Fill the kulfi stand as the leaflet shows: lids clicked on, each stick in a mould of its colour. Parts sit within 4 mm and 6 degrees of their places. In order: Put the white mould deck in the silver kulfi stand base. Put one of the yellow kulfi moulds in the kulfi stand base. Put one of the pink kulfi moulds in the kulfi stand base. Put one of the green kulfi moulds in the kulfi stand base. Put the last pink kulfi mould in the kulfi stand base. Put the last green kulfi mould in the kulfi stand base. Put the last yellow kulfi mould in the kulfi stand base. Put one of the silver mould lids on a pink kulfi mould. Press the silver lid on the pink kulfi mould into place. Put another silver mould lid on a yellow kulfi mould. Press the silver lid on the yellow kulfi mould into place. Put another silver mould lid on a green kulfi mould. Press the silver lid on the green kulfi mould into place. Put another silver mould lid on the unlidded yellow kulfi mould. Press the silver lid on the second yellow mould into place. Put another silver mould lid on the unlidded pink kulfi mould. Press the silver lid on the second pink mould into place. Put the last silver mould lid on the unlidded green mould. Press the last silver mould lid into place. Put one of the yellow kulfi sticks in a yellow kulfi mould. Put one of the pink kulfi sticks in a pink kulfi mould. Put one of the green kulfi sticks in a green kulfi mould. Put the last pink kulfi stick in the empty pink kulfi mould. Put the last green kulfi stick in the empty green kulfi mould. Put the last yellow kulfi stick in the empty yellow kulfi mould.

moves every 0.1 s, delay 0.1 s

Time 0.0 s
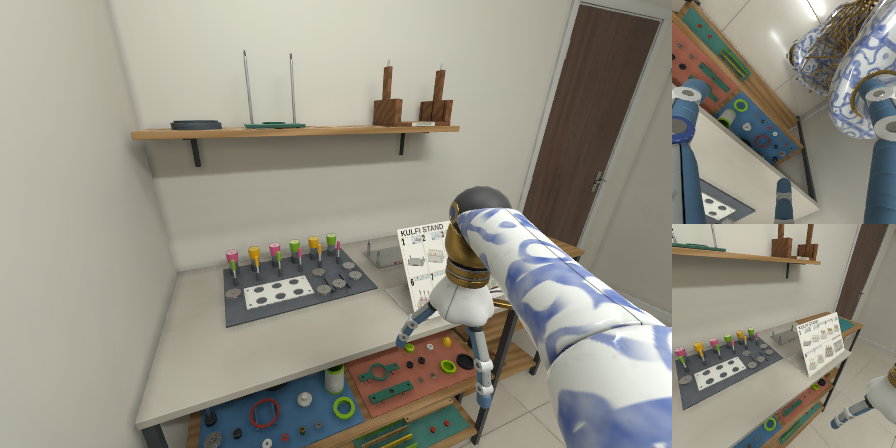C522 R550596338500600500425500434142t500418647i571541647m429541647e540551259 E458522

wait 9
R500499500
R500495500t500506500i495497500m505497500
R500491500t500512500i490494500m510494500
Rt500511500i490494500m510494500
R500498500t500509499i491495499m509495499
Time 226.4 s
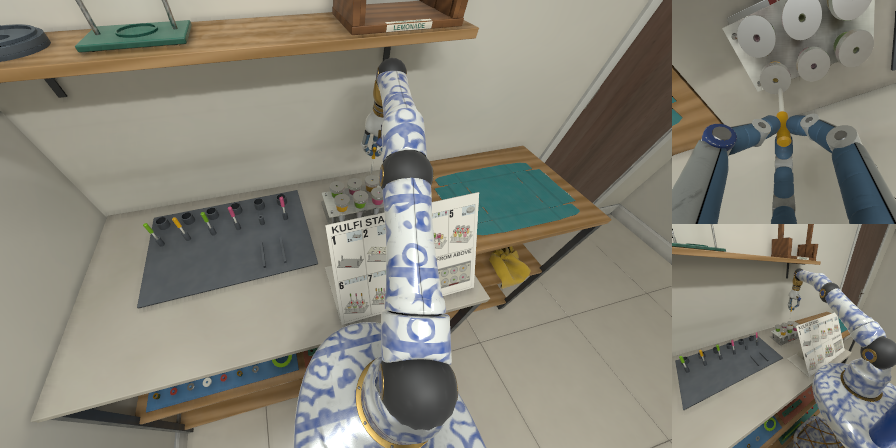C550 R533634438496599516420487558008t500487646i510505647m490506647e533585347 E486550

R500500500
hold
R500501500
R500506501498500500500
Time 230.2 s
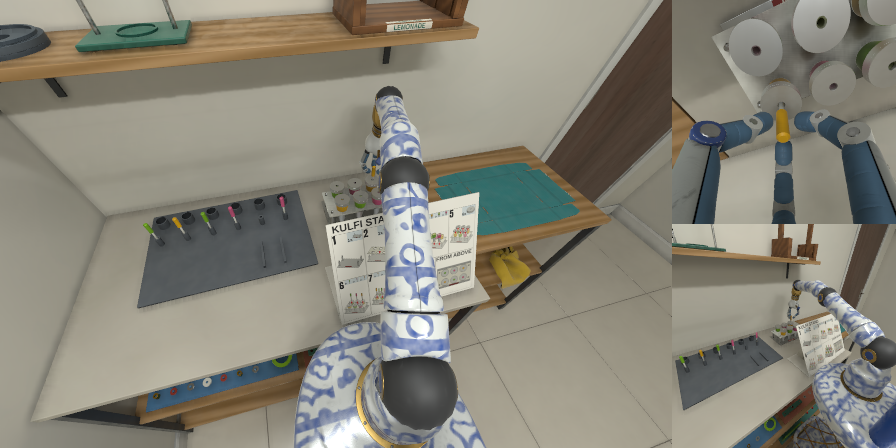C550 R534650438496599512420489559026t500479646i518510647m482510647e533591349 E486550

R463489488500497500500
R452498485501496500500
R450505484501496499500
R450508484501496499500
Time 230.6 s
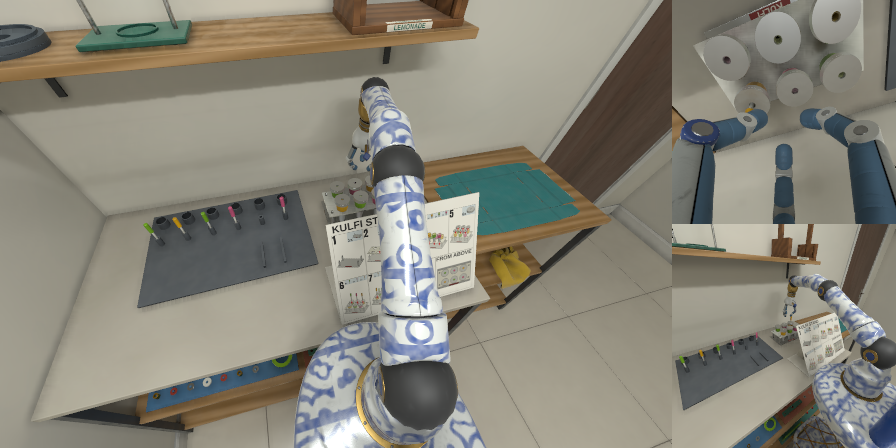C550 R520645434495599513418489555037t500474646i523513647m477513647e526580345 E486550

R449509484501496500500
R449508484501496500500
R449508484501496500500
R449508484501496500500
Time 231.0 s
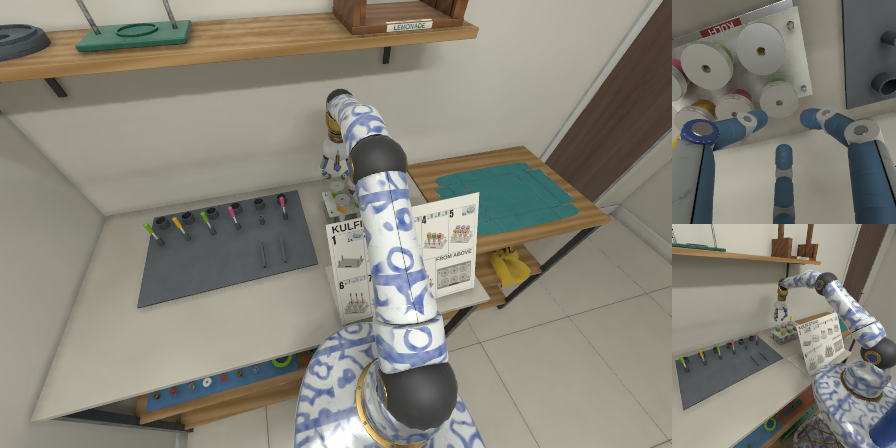C550 R498649427496599514414489550037t500474646i523513647m477513647e516573340 E486550

R449509484501496500500
R449508484501496500500
R450508484501496499500
R452508485501496499500
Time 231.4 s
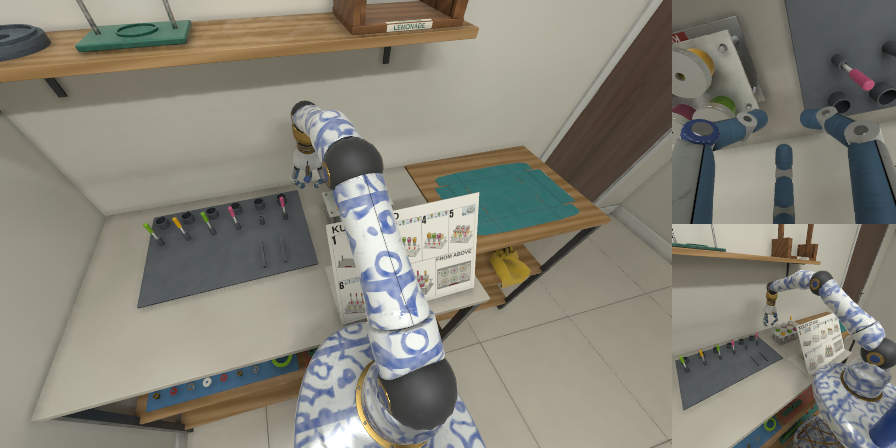C550 R476652421495599516411489545037t500474646i523513647m477513647e506572336 E486550

R457507487501497500500
R466506490
R476504493
R488502496
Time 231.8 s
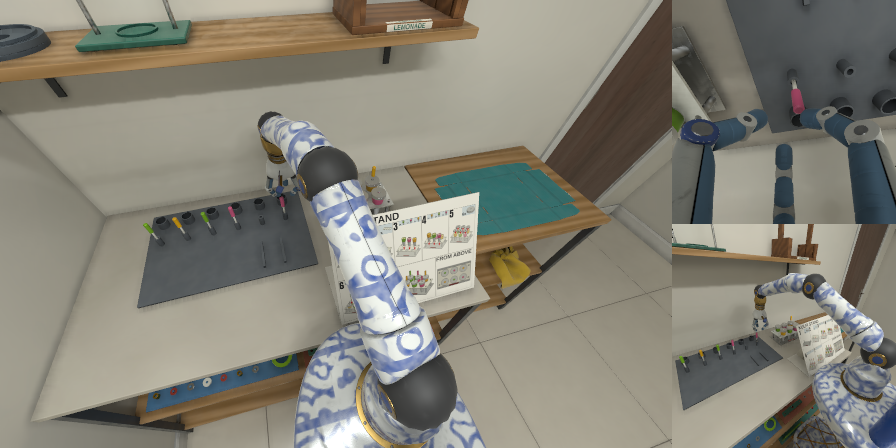C550 R457656415496598517409489541037t500474646i523513647m477513647e496575334 E486550

R496500498
hold
hold
R501510501t500502500i497498500m503498500
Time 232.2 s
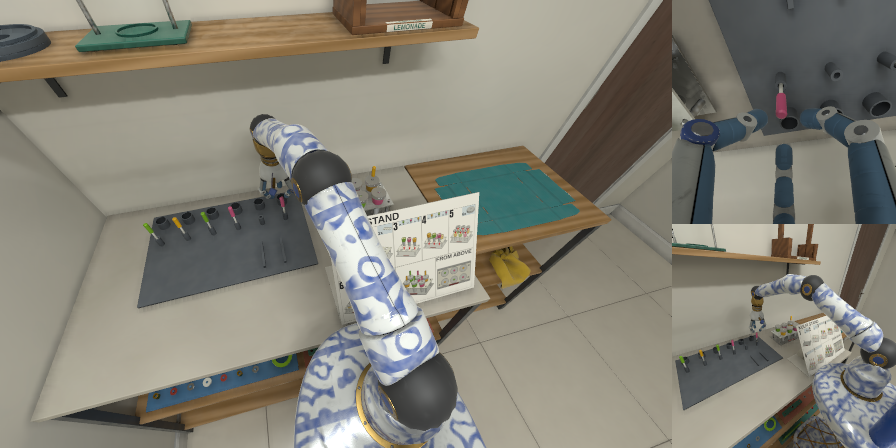C550 R454656414495598517410489541037t500474646i523513647m477513647e495576334 E486550

R501520501t500505500i495497500m505497500
R501522501
R501517500t500505500i495497499m505497499
R500511500t500505500i495497499m505497499
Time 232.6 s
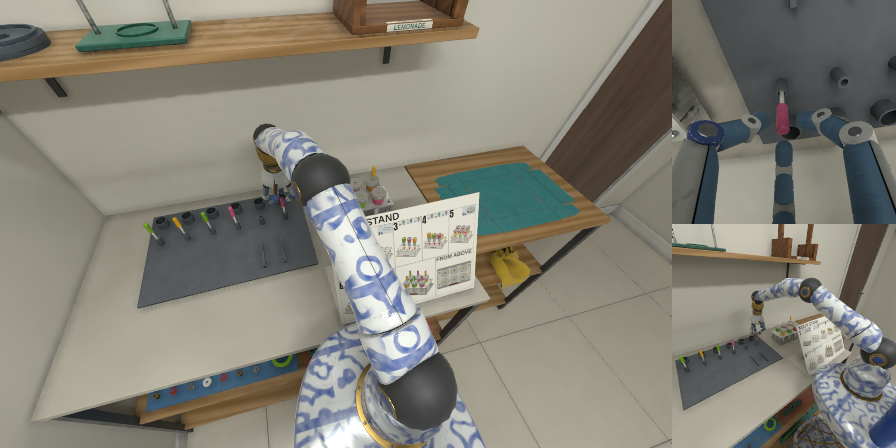C550 R454664414495599517410489541027t500478646i519511647m481511647e494579335 E486550

R500506500i495497500m505497500
Rt500505500i496498500m504498500
Rt500505500i496498500m504498500
Ri495498500m504497500
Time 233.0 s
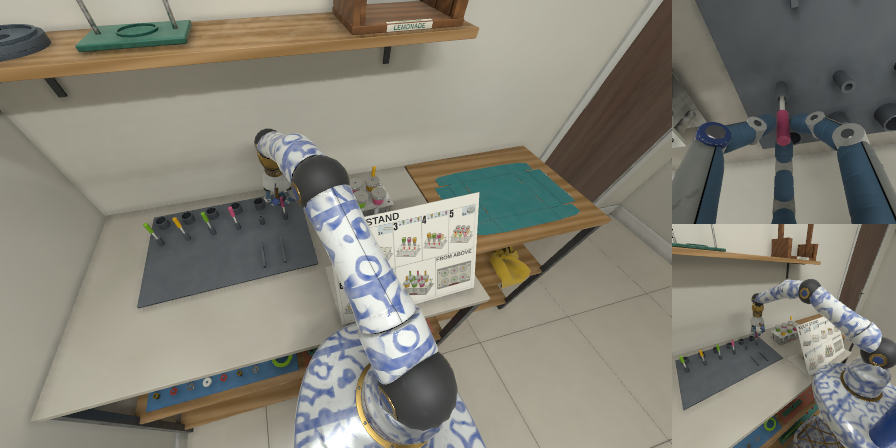C550 R454666414495598517410489541016t500484646i513508647m486508647e494580336 E486550

Rt500505500i496498500m504497500
Rt500505500i496497500m504497500
Rt500502499i497498498m504498498
R500498500t500505497i492495495m508496495
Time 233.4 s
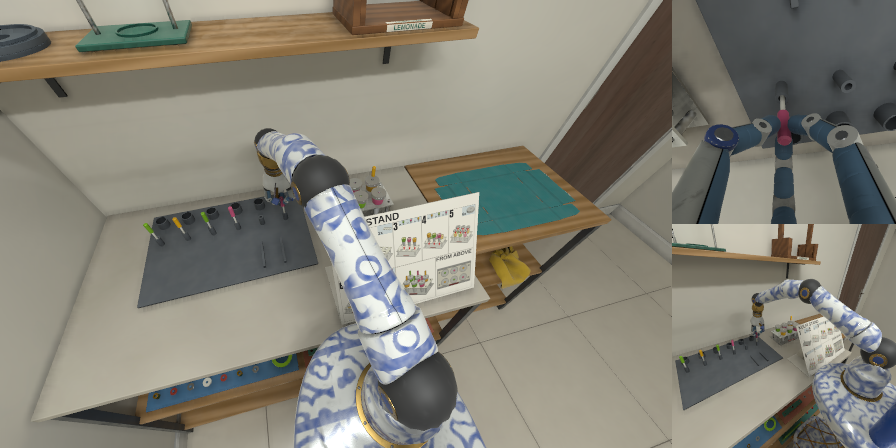C550 R454666414495598517410489541010t500488647i511506648m488507648e494580336 E486550

R500489500t500508495i488493492m512493492
R501476500i489494493m511494493
R505464501
R511459504
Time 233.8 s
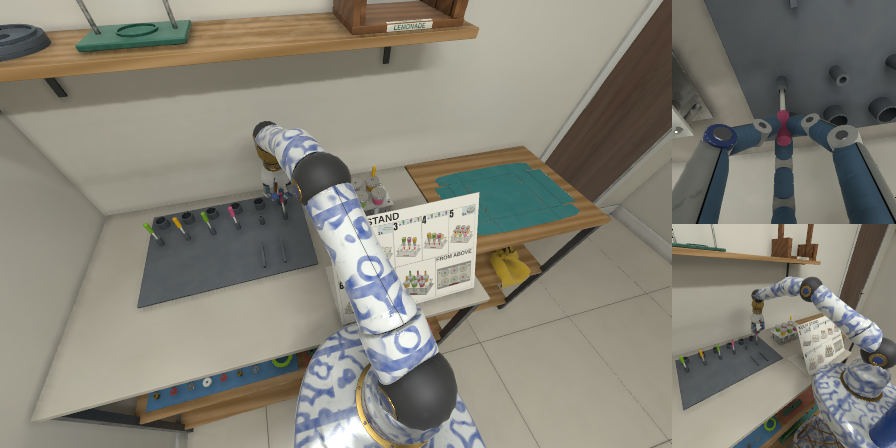C550 R455659414495598517410489541008t500488646i510506646m490506646e495578335 E486550

R523463508m510495494
R534470511
R542477513500501500500
R545483514
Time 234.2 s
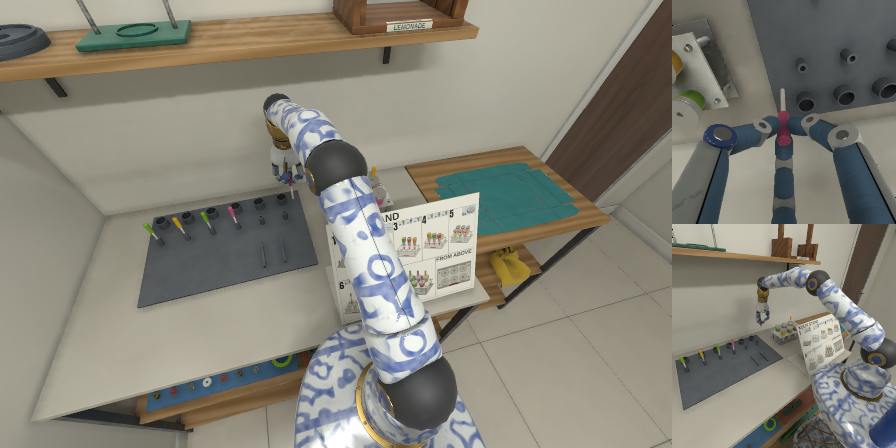C550 R466644418495598517410488541008t500488646i510506646m490506646e501572334 E486550

R546487515
R547489515
R547489515499501499500
R546488515
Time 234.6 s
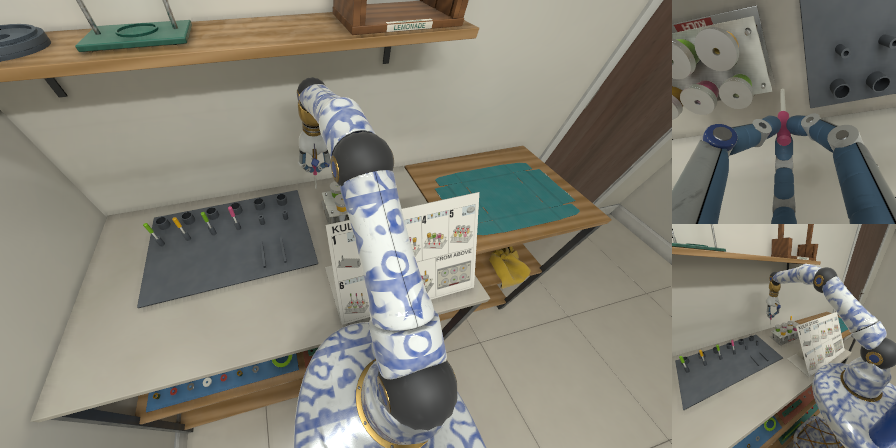C550 R486638424495598517410489542008t500488646i510506646m490506646e510569336 E486550

R547489515500501500500
R547490514
R543491513
R538494513
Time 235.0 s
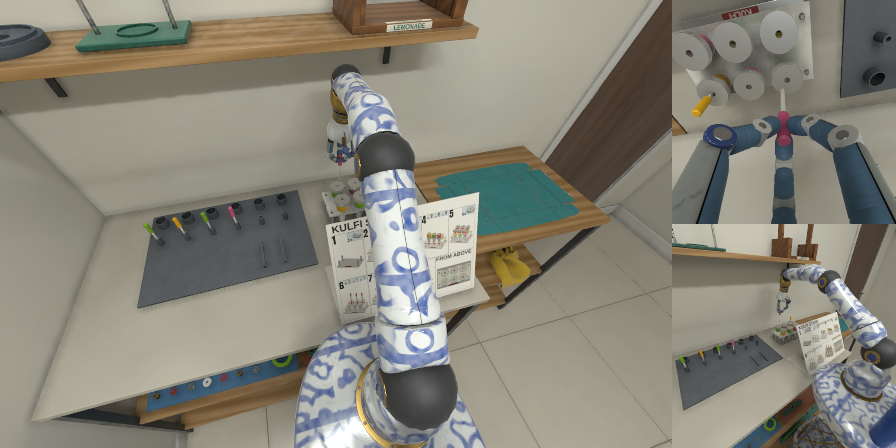C550 R507634431496599516410489543008t500488646i510506646m490506646e520572339 E486550

R528502509
R518507506i489495494m509494495
R508505503
hold
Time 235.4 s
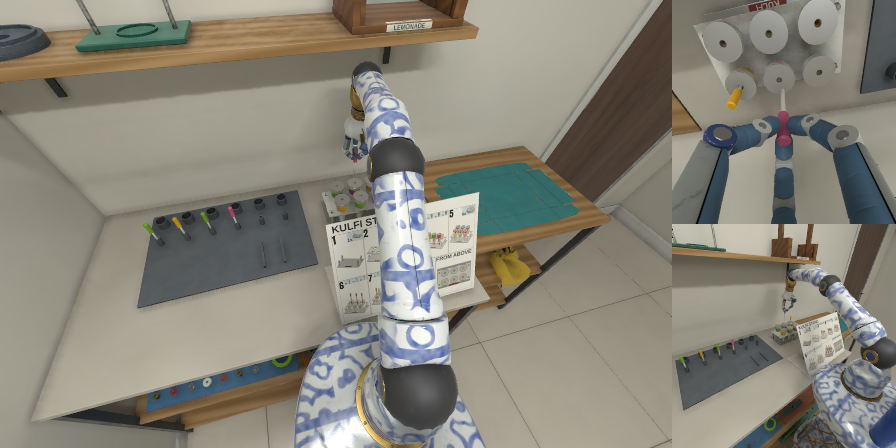C550 R517635434496599516410489543008t500488646i510506646m490506646e525576343 E486550

hold
hold
hold
R500508501497500499500
R500516502495500498500
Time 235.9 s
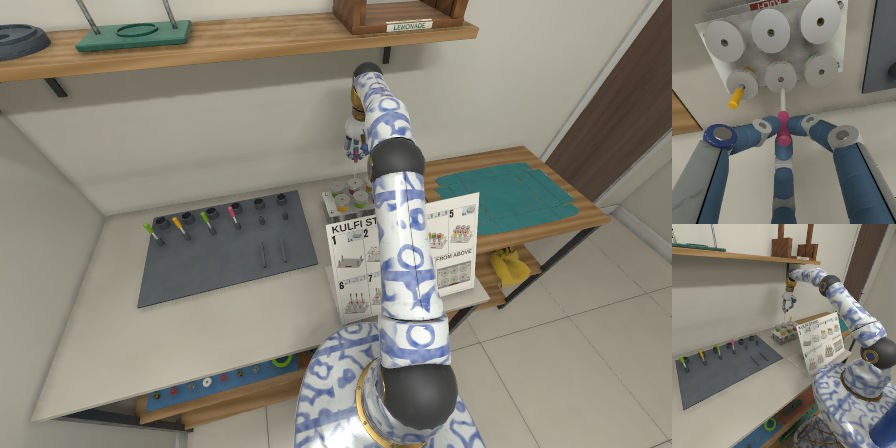C550 R518635434496599516410489543008t500488646i510506646m489506646e526576343 E486550

R500518502496500499500
R501515500
R501515498
R500518500
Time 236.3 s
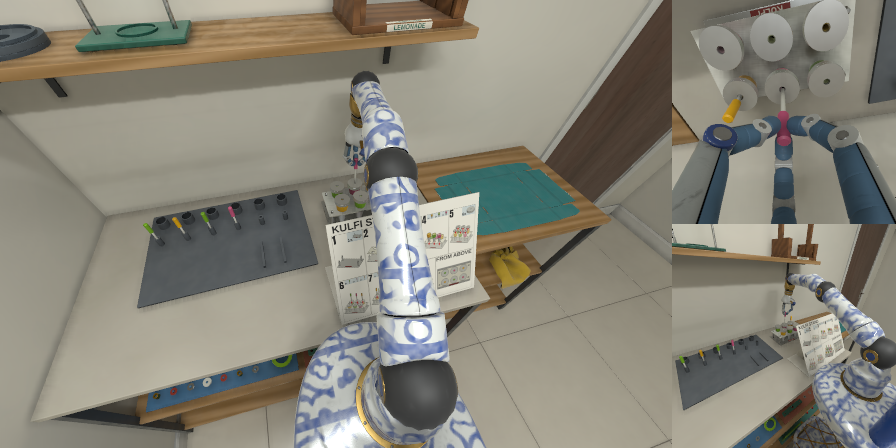C550 R518642435497599512410492544008t500488646i510506646m489506646e525584346 E486550

R500520501
R500519500
R500515499
R500510500
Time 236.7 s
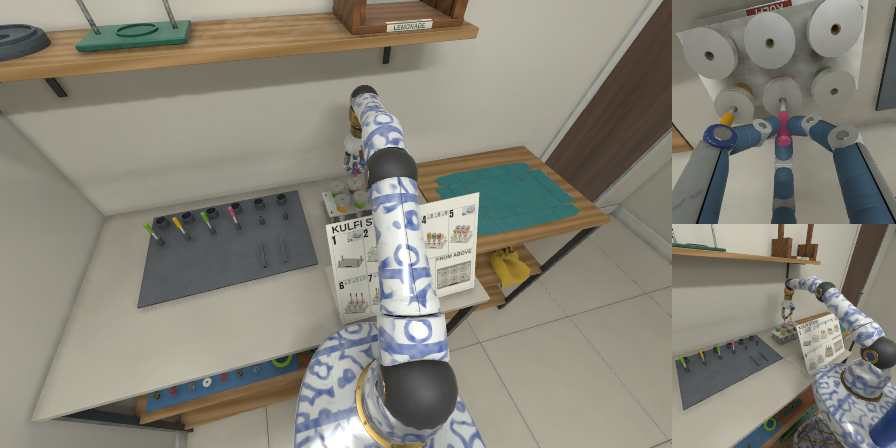C550 R518651435497599511410492544008t500488646i510506646m489506646e525584346 E486550

R500505500
R500503500
hold
hold
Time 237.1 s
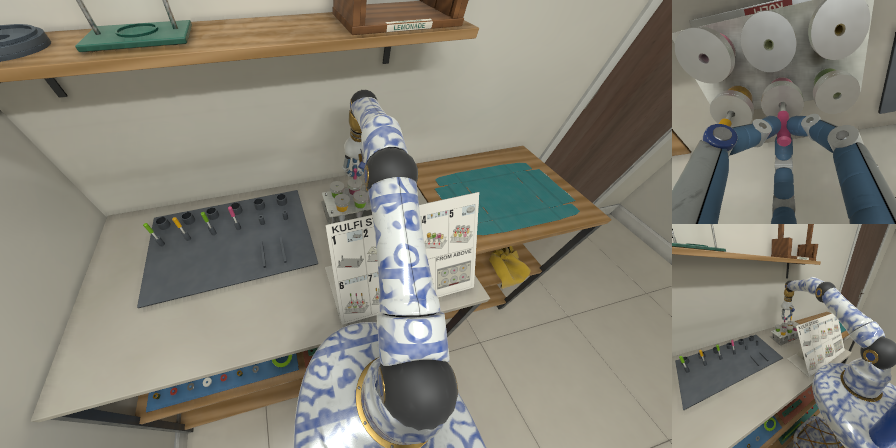C550 R518653435497599512410492544008t500488646i510506646m489506646e525584347 E486550

Rt500506497i493496496m507496496
R500500500t500502499i497498499m503499499
Rt500499500i501500500m499500500
Rt500499500i501501500m499500500
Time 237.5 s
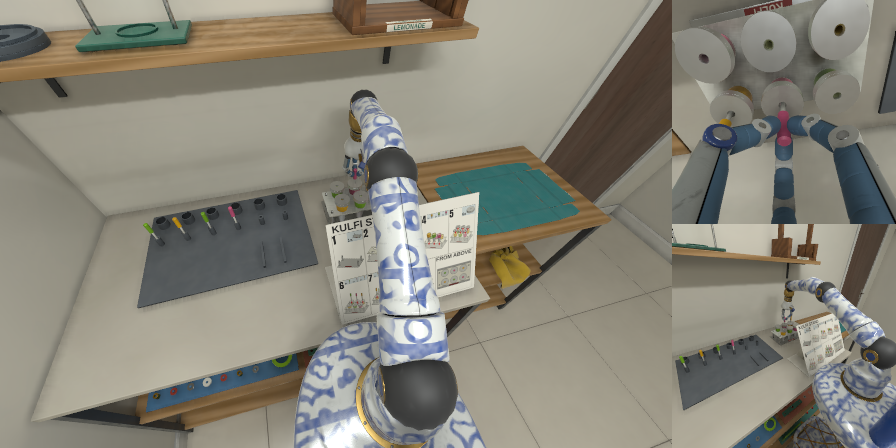C550 R518653435497599512410492544009t500487646i511506646m489506646e525584347 E486550

Rt500498500i501501500m498501500
Rt500498500i502501500m498501500
Rt500494500i505503500m495503500
Ri505503500
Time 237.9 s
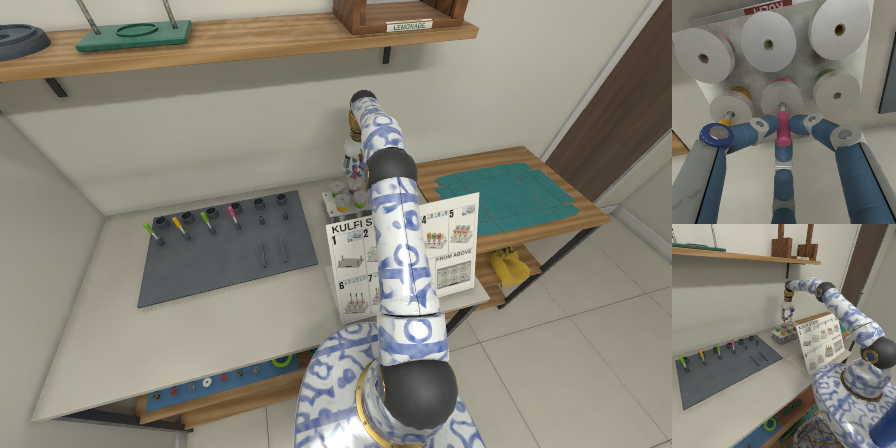C550 R518653435497599512410492544014t500485646i512507646m487507647e525584347 E486550

R500498500t500499500i502501500m499501500
R500488500t500495500i505503500m496503500
R498477499t500492500i508504500m493504500
R484476494i507504500m493504500
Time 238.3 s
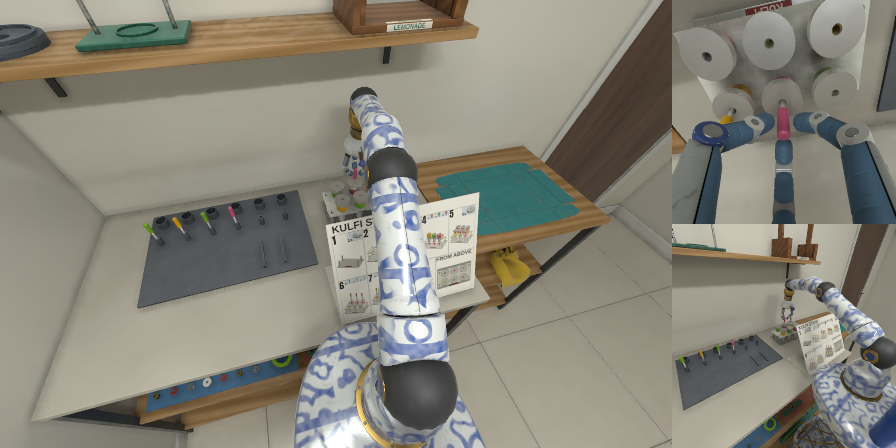C550 R518650435497599512410492544024t500479646i517510646m483510646e525584346 E486550

R467483489501500501500
R455494485502500502500
R450500484502500502500
R449504483502499502500
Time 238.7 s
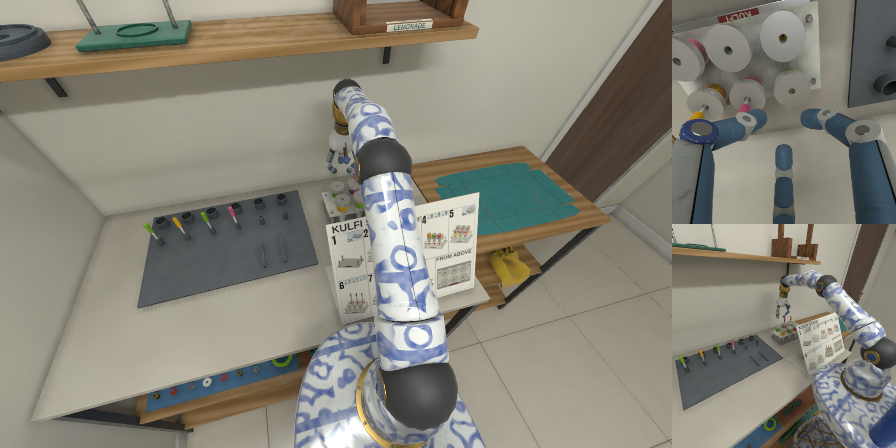C550 R503644430495599514411490543037t500473646i523513646m477513647e520576342 E486550

R449505483502499502500
R450504484502500502500
R450504484501500503500
R449504484501499503500
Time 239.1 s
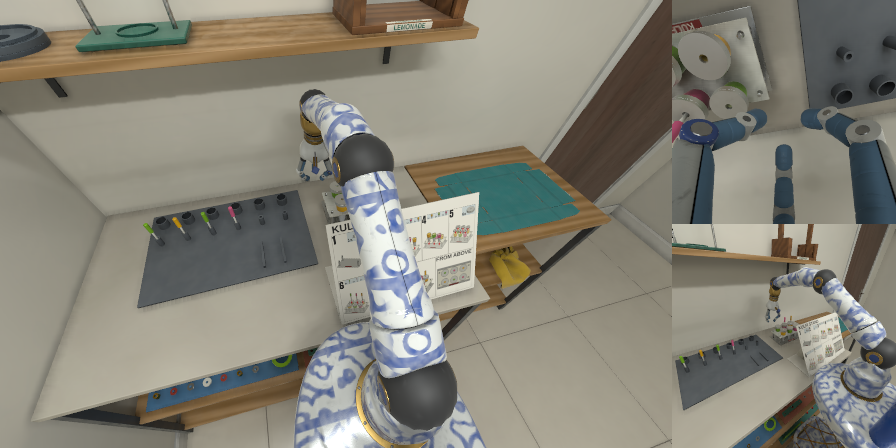C550 R481646423493598516411486543038t500473646i523513646m477513647e511571337 E486550

R449504483502499502500
R450505483502500502500
R450505484502500502500
R450504484502499503500
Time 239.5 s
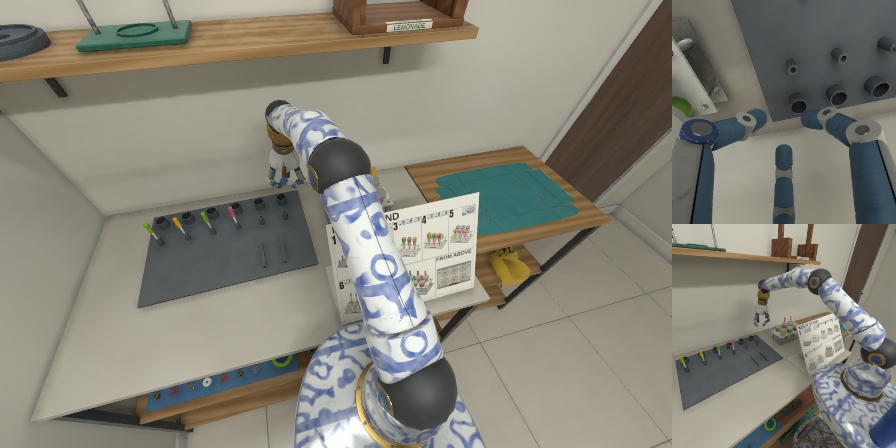C550 R458648416490598519411482542038t500473646i523513646m477513647e502570333 E486550

R450504484502499503500
R450504484502500502500
R450505484502500502500
R449505483502499502500
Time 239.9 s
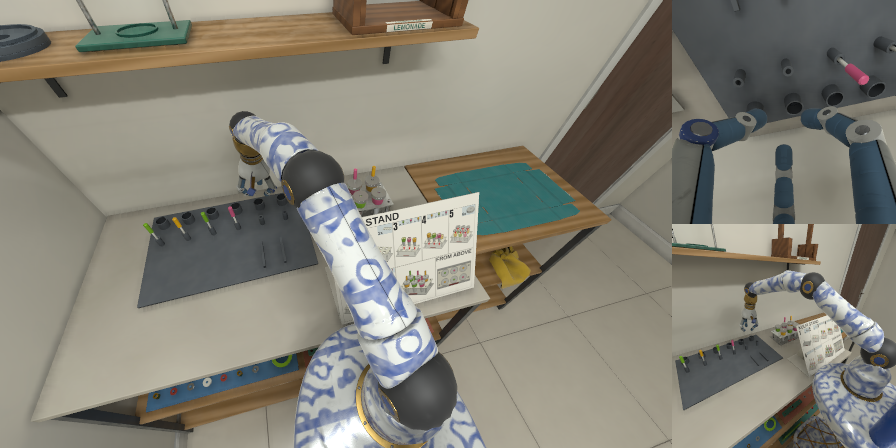C550 R437650409487597521411479541038t500473646i523513646m477513647e492574330 E486550

R450504484502499503500
R453504485502500503500
R457504486502500502500
R466503489
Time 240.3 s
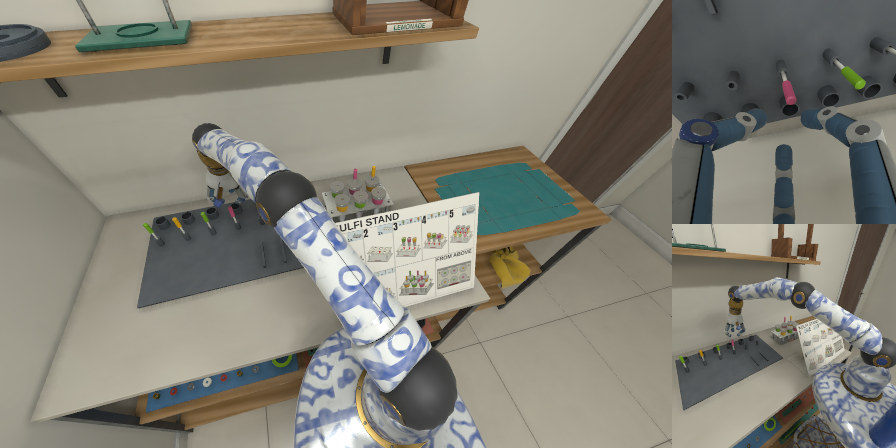C550 R415652402483596524412475540038t500473646i523513646m477513647e481581327 E486550

R475502493
R487501497
hold
R500499500
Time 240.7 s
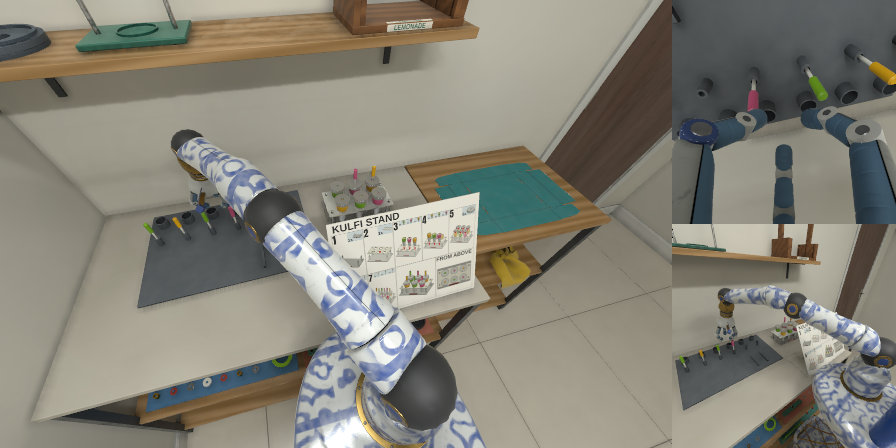C550 R406653400483595525412474539038t500473646i523513646m477513647e474590326 E486550

hold
R500500500
B500504500
B500511500
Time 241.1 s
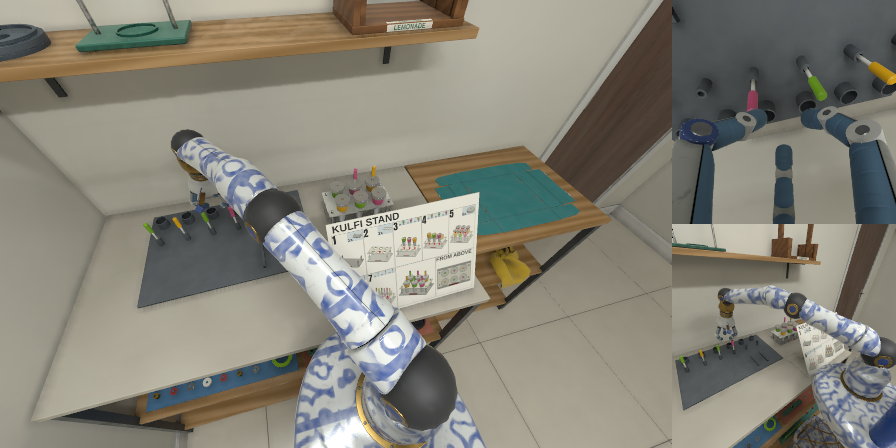C550 R406653400483595525412474539038t500473646i523513646m477513647e474590326 E486550

B500520500
B500527500
B500534500
B500539500
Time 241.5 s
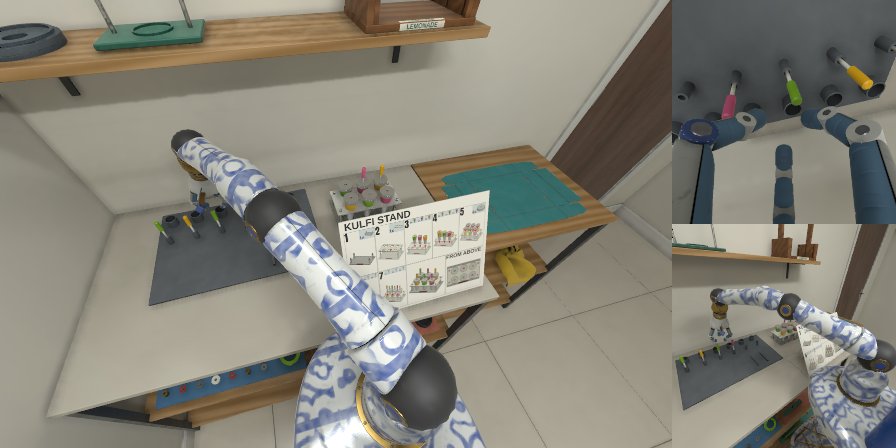C550 R406653400483595525412474539038t500473646i523513646m477513647e476590327 E486550

B500543500
B500547500
B500548500
B500547501
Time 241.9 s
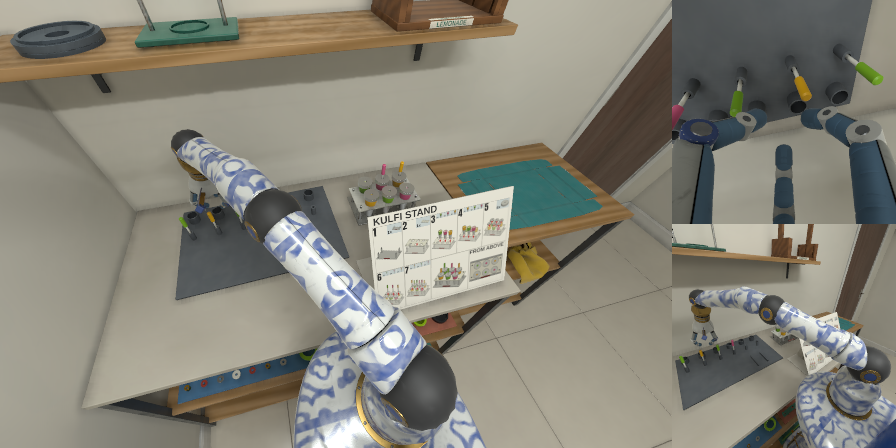C550 R406653400483595525412474539038t500473646i523513646m477513647e477590327 E486550

B500545501
B500541500
B500536500
B500530500
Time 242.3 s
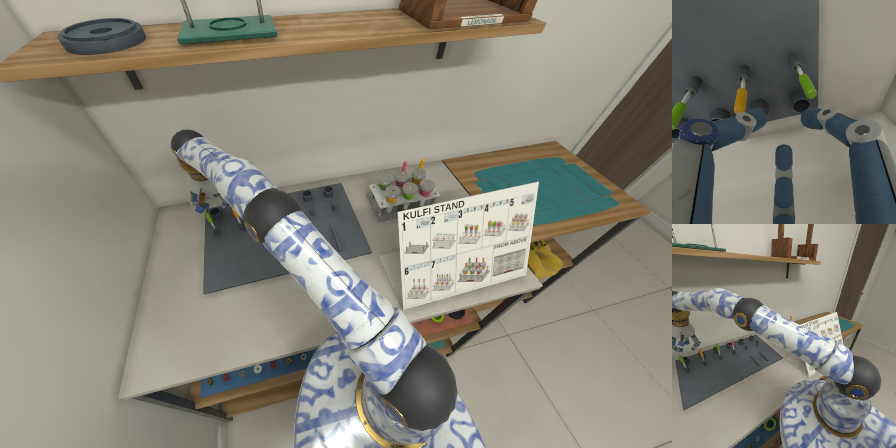C550 R406653400483595525412474539038t500473646i523513646m477513647e476590327 E486550

B500523500
B500515500
B500507500
hold
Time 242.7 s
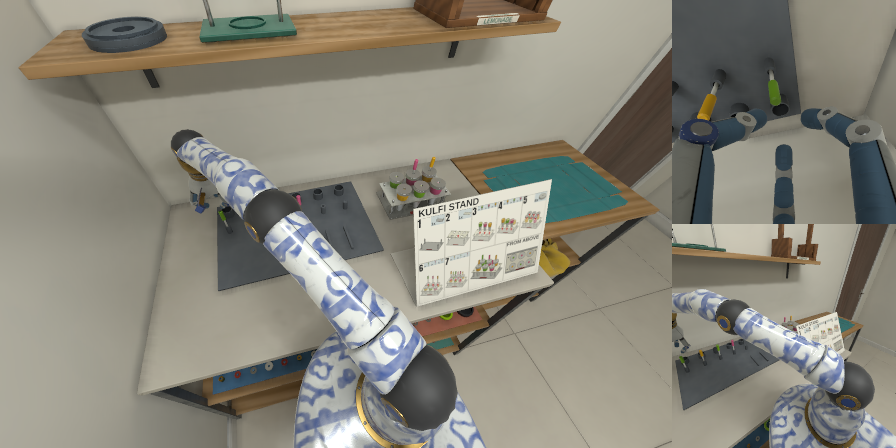C550 R406653400483595525412474539038t500473646i523513646m477513647e475590326 E486550

hold
hold
hold
R503506501
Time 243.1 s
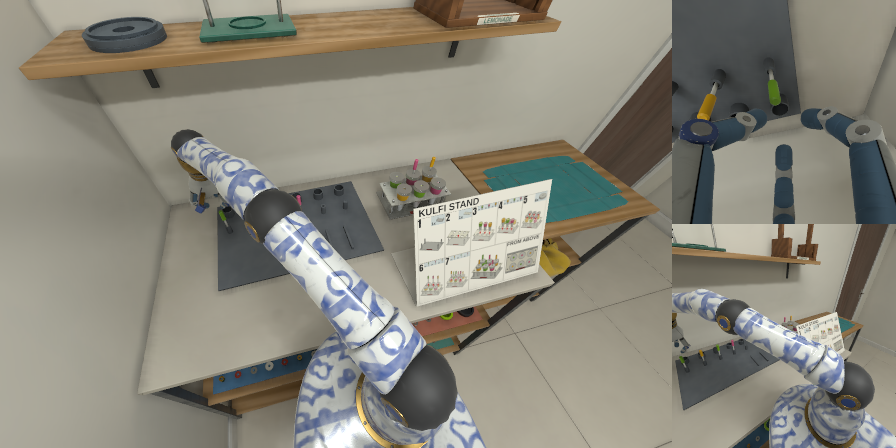C550 R406653400483595525412474539038t500473646i523513646m477513647e474590326 E486550

R505512501
R504509501
hold
R500500499501500500500
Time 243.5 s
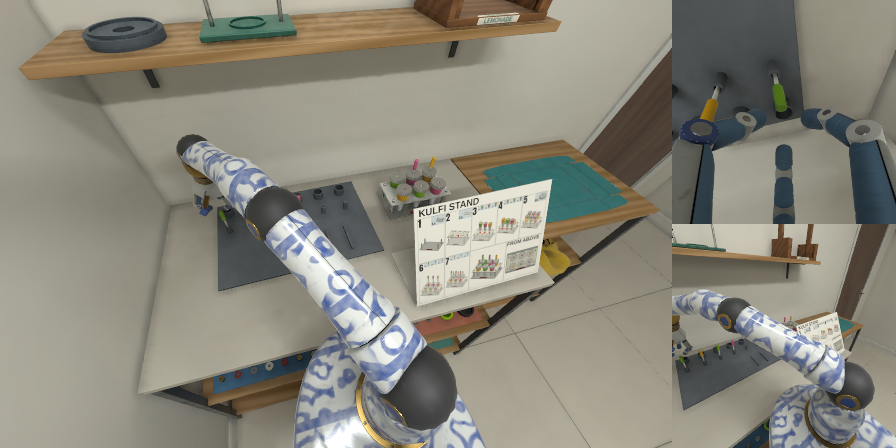C550 R408656400483595525412474539038t500473646i523513646m477513647e475589326 E486550

hold
R500499500
hold
hold
R499510497t500505500i496498500m504498500
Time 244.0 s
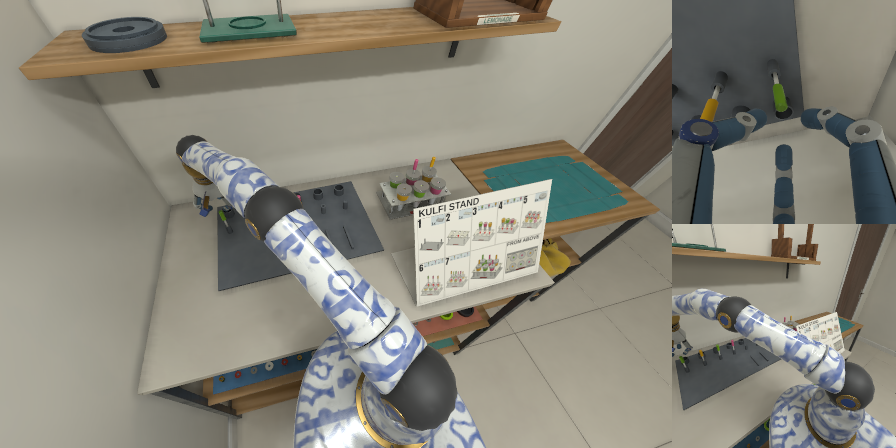C550 R408656400483595526412474539038t500473646i523513646m477513647e475588326 E486550

R499520494
R499523495i496498500m504498500
R500518498499499501500t500505500i496497500m504497500
R500512500i496497500m504497500
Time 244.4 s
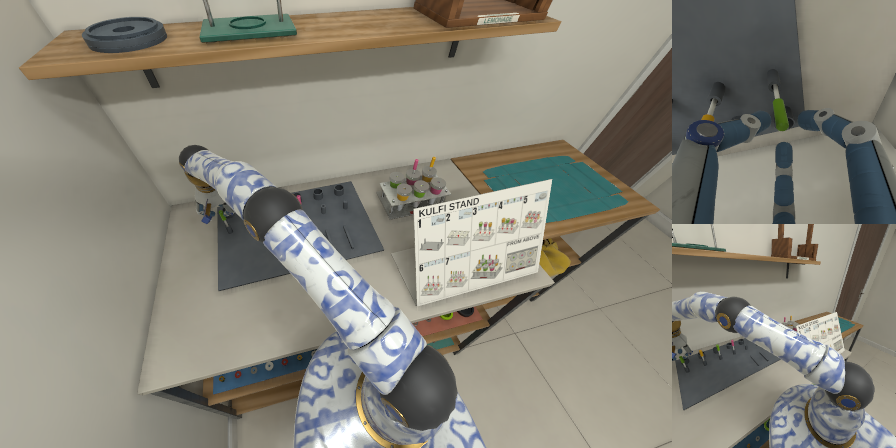C550 R407663399483595526412474539030t500478646i520512647m480512647e474589326 E486550

R500505501500500500500t500505500i496497500m504497500
R500501500t500505500i496498500m505498500
Rt500505500i496498500m505498500
Rt500505500i495498500m505498500
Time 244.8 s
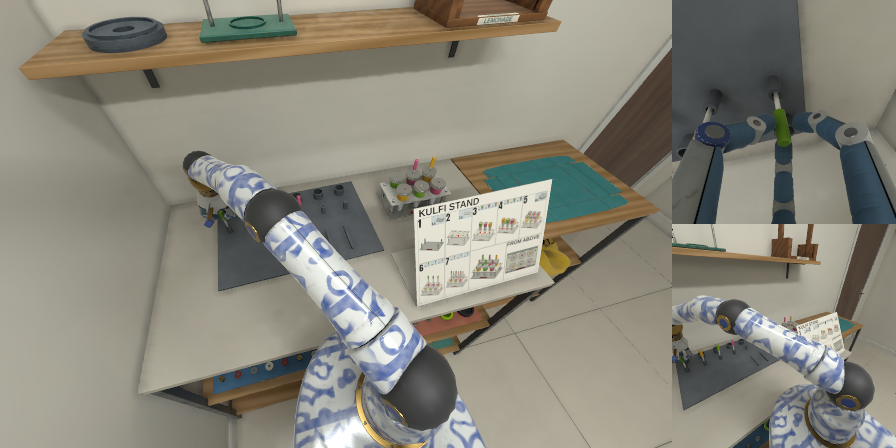C550 R407666399482595525412474539019t500483646i515509647m485509647e474590326 E486550

Rt500505500i495498500m505497500
Rt500505500i495497500m505497500
Rt500501499i497498498m503498498
R500498500t500504497i493496495m507496495
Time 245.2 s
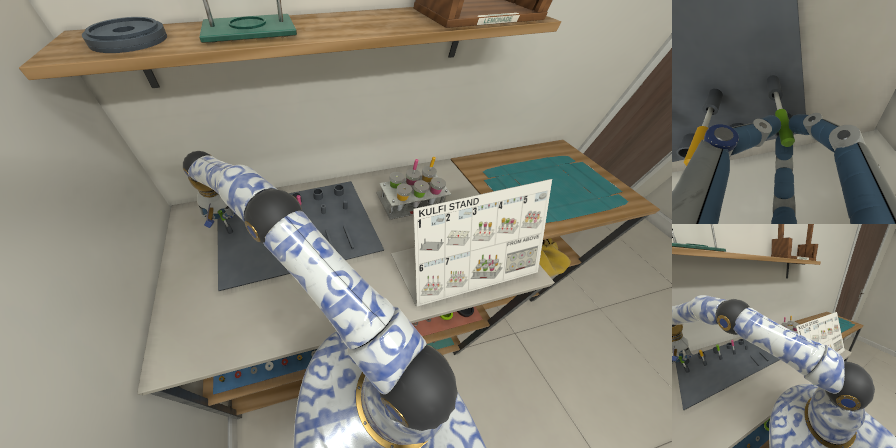C550 R407666399482595525412473539010t500488647i512507648m488507648e474590326 E486550

R500487500t500508495i489494493m511493493
R501472500
R504459501500501500500
R508452503500503500500
